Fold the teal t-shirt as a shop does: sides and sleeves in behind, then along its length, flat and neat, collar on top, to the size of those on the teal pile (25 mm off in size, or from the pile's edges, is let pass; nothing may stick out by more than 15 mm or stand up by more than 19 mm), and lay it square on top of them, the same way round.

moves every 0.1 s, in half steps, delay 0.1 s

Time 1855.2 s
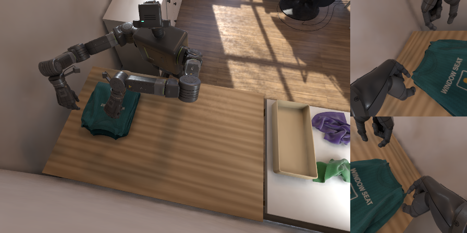C566 R366714363498600509525510404019t515523624i515571625m506543574r490540566l478539559e354706445 L421715351506600508565490576017t515476624i515431626m507457574r490459566l479461559e514668358

R503482535504516500500 L512482532504486498500
R503484532503514501500 L511484530503486496500
R504484529503514501500 L511486530503488496500
R503488528503512501500 L510486528502490499500
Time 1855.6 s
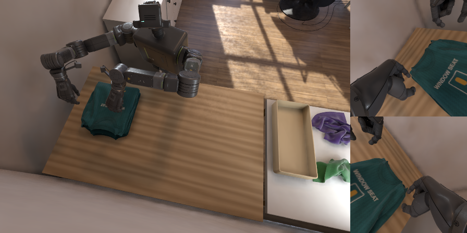C566 R366711370499599512514512402019t515523624i515571625m506543574r490540566l478539559e351704450 L423712358507599510556488582017t515476624i515431626m507457574r490459566l479461559e513663361

R503488523503510501500 L509488522502490499500
R503492514503506501500 L507492514
hold
hold
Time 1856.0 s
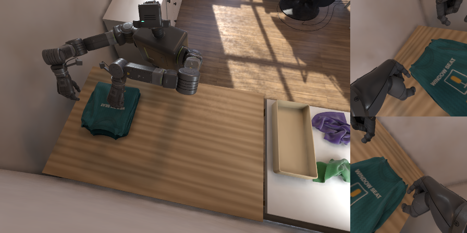C566 R366710374499599514508514401019t515523624i515571625m506543574r490540566l478539559e350703452 L424710362507599512551486585017t515476624i515431626m507457574r490459566l479461559e512661362

L502498499
hold
hold
R504496500
hold
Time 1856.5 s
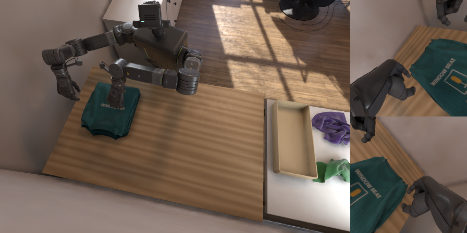C566 R366710374499599514508514401019t515523624i515571625m506543574r490540566l478539559e350703452 L424710362507599512551486585017t515476624i515431626m507457574r490459566l479461559e512661362

R504498500
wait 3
Rt504502501i499504500m500500501
Rt527514498i500520500m499501514r500499505l501500501
Rt547534486i501548491m497530546r498509534l500500516
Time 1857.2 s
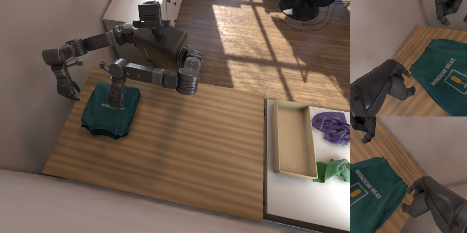C566 R367710374499599514508514401019t516524624i515572625m506543575r490540566l478539559e350703452 L424710362507599512551486585017t515476624i515431626m507457574r490459566l479461559e512661362

Rt547552469i510561476m496583543r493551553l493522540
Rt522560457i509549473m499601514r493595531l482564537
Rt496549462i509525481m501575485r494589501l478580508
Rt487530476i504510490r499551482l487559487
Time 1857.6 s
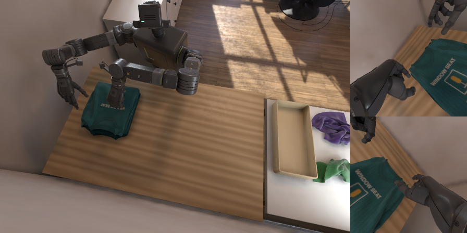C566 R367710374499599514508514401037t571574597i522634606m503618625r484588621l472561601e350703452 L424710362507599512551486585017t515476624i515431626m507457574r490459566l479461559e512661362

Rt489512491m501510491r500514490l497525484
Rt494504499m500507494r500509491l502508493
R504496503500502500500t496501502i501500500m500505495
R503496505504508498500
